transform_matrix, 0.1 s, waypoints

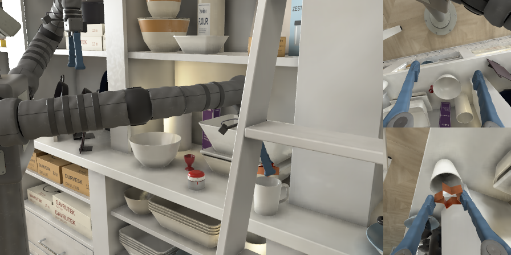R 816 -211 152, 35 -14 -93, 39 92 1, 59. L 259 220 444, 0 0 -100, -20 98 0, 124. Camera 283 -1184 534, 27 93 -23, 96 -28 0
right matrix: -0.853 0.390 0.347 0.816 0.364 0.921 -0.140 -0.211 -0.374 0.008 -0.927 0.152; gripper: 0.059
left matrix: -0.979 -0.204 0.000 0.259 -0.204 0.979 -0.002 0.220 0.000 -0.002 -1.000 0.444; gripper: 0.124

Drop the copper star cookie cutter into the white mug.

right matrix: -0.850 0.394 0.350 0.818 0.366 0.919 -0.147 -0.215 -0.379 0.003 -0.925 0.150; gripper: 0.045
left matrix: -0.979 -0.205 -0.001 0.259 -0.205 0.979 -0.002 0.221 0.001 -0.002 -1.000 0.444
